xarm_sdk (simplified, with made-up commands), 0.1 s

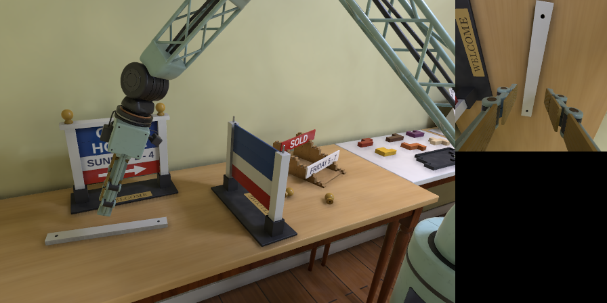R 787 -526 107, 36 -6 -93, 14 99 -1, 57. Base. Camera 809 239 566, -41 -82 -40, -90 43 4
arm.set_servo_cartesian([787.4, -526.3, 107.0, -179.5, 21.2, 172.0])
arm.set_gripper_position(277)
base.move(0.0, 0.0, 0.0)

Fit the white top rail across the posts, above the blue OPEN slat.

arm.set_servo_cartesian([786.0, -526.6, 93.5, -180.1, 22.2, 171.6])
base.move(0.1, 0.0, 0.0)
